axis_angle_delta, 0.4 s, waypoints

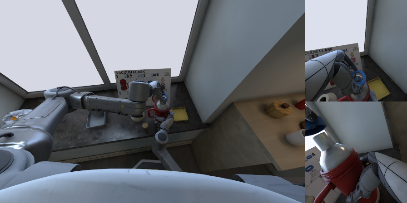R 515 -43 99, 81 39 -44, 43 -90 -1, 94, tips 9 -6 133, 26 106 136, 7 104 136, -10 102 133. L 525 -35 284, 4 -53 -85, -99 -11 2, 31, tips 13 -15 134, 17 -77 136, 7 -48 68, -11 -47 60. Base. Head 3 54. Camera 127 5 770, 58 3 -81, 5 -100 0

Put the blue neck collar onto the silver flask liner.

right position: 0.0 0.0 0.0; rotation: -0.66 -0.74 0.12 0.1; gripper: 8.0; thumb: -1.4 4.0 -0.1; index: 0.0 -1.2 0.2; middle: -0.1 -1.7 -0.1; ring: 0.0 -0.5 0.0
left position: -0.1 0.0 -1.6; gripper: 1.6; thumb: 0.1 -1.2 -0.1; index: 0.1 1.2 -0.2; middle: 0.0 0.0 0.0; ring: 0.0 0.1 0.0
base: 0.0 0.0 0.0
